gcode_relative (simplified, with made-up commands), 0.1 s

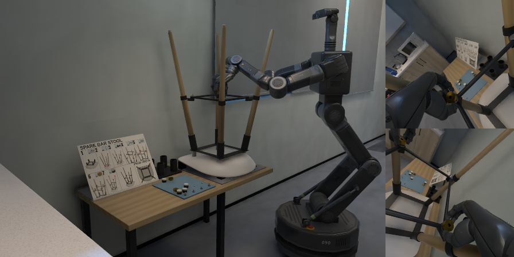R 666 -179 1046, 0 -4 -100, 83 56 -2, 22, tips 15 30 124, 24 67 125, 6 67 124, -10 41 65, -21 39 58. L 633 165 1048, 0 3 -100, -76 -65 -2, 27, tips 15 -27 124, 23 -69 125, 6 -69 125, -10 -40 66, -21 -39 59. Base. Camera 554 2114 1266, 12 -97 -21, -99 -13 0

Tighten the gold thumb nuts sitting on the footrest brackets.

T1 G91 G1 X-0.7 Y0.3 Z0.0 A0.1 B-0.4 C-11.1 S5.9
T1 M100 (thumb) -0.2 -1.6 0.5
T1 M100 (ring) 0.0 -0.1 -1.5
T1 M100 (little) 0.2 0.0 -1.6
T2 G91 G1 X-0.3 Y0.1 Z0.2 A-0.1 B0.3 C-11.4 S5.3
T2 M100 (thumb) 1.1 -8.9 -4.8
T2 M100 (index) -1.0 4.8 -2.1
T2 M100 (middle) -0.6 4.9 -2.3
